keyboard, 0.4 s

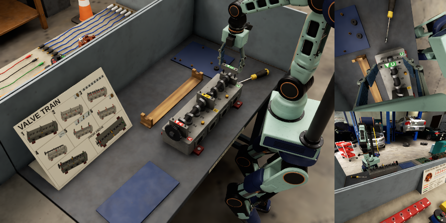R 288 953 1219, 1 100 -1, 80 -1 -60, 83. Base. Camera 1140, 0 72 70, 100 0 0

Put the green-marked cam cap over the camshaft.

> f4 x10
